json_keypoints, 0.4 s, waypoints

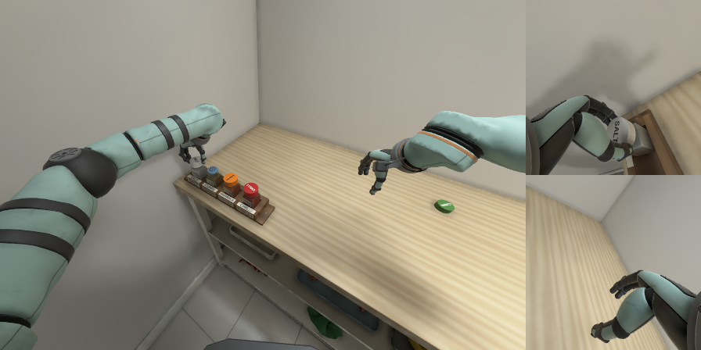R 495 -239 177, 0 0 -100, 100 0 0, 56, tips 13 5 104, 18 73 105, 3 73 105. L 644 282 104, 0 0 -100, -19 -98 0, 39, tips 14 -12 104, 18 -64 105, 4 -63 105. Base. Camera 160 4 493, 73 5 -68, 6 -100 -1
{"right": {"points": [494.5, -239.4, 296.7, 456.9, -238.9, 176.6, 532.5, -239.0, 176.7], "thumb": [12.6, 5.0, 104.3], "index": [18.0, 73.1, 105.5], "middle": [3.3, 73.4, 105.4]}, "left": {"points": [643.5, 282.2, 224.1, 638.6, 253.4, 104.1, 649.5, 310.9, 104.1], "thumb": [13.7, -12.4, 104.4], "index": [17.7, -63.8, 105.2], "middle": [3.8, -63.2, 104.7]}, "base": [0.0, 0.0, 0.000]}

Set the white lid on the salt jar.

{"right": {"points": [494.2, -238.1, 297.1, 456.5, -237.7, 177.1, 532.1, -237.9, 177.1], "thumb": [12.8, 5.1, 104.3], "index": [18.0, 72.9, 105.5], "middle": [3.3, 73.2, 105.4]}, "left": {"points": [643.5, 282.5, 222.4, 624.5, 270.9, 102.5, 662.5, 292.7, 102.4], "thumb": [14.7, -32.9, 100.0], "index": [17.6, -50.5, 103.0], "middle": [4.1, -55.7, 102.5]}}
